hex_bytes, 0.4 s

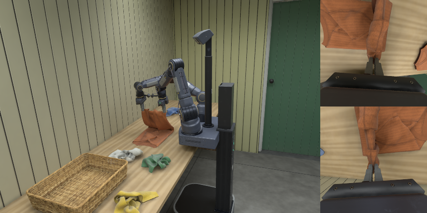R -183 583 1963, 9 98 19, -40 21 -89, 5. L 7 583 1878, 9 98 18, 40 -20 90, 5. Base. Camera 1612, -1 28 96, 100 5 0

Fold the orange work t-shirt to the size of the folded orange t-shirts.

8007DC8097F7800800FFF800824809809800800FFF8008A57FA
